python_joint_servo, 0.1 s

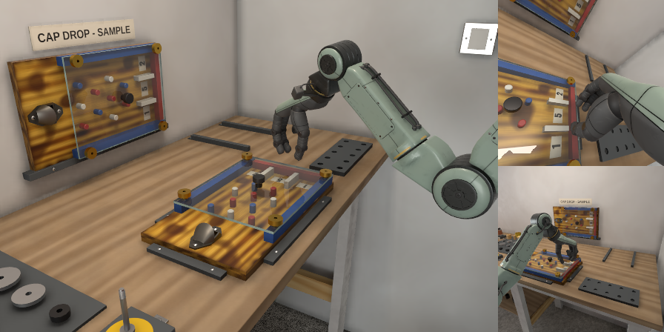R joints -30 20 111 -10 -96 12, 591 273 94, 0 0 -100, 97 23 -1, 36, tips 19 29 148, 30 84 150, 8 84 150, -13 48 80. Torso joints 644. Base. Camera -285 685 455, 87 -30 -39, -33 -95 0
arm.servo_j([-0.519, 0.348, 1.943, -0.174, -1.669, 0.215])
arm.gripper.move(0.036)
arm.move_thumb(0.019, 0.029, 0.148)
arm.move_index(0.030, 0.084, 0.150)
arm.move_middle(0.008, 0.084, 0.150)
arm.move_ring(-0.013, 0.048, 0.080)
torso.move(0.644)
base.move(0.000, 0.000, 0.000)

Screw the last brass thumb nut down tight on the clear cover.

arm.servo_j([-0.523, 0.440, 1.785, -0.140, -1.586, 0.182])
arm.move_index(0.031, 0.084, 0.150)
arm.move_ring(-0.013, 0.049, 0.079)
